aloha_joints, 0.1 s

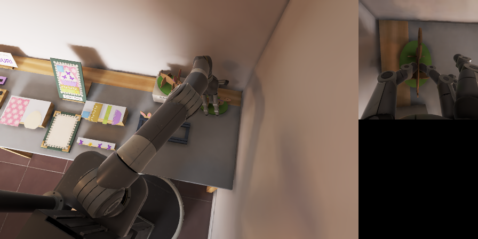R joints 17 82 28 57 135 -68 35, 749 -142 93, -1 -38 -93, -97 -22 10, 0, tips 0 -13 175, 30 95 176, 0 10 178, -30 95 176. Torso joints 956. Base. Camera 114 -244 1308, 33 17 -93, 46 -89 0
[0.296, 1.431, 0.497, 0.990, 2.359, -1.195, 0.608, 0.00, 0.000, -0.013, 0.175, 0.030, 0.095, 0.176, 0.000, 0.010, 0.178, -0.030, 0.095, 0.176, 0.956, 0.000, 0.000, 0.000]

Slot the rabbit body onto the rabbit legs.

[0.296, 1.431, 0.497, 0.990, 2.359, -1.195, 0.608, 0.03, 0.000, -0.016, 0.175, 0.030, 0.095, 0.176, 0.000, 0.013, 0.178, -0.030, 0.096, 0.176, 0.956, 0.000, 0.000, 0.000]
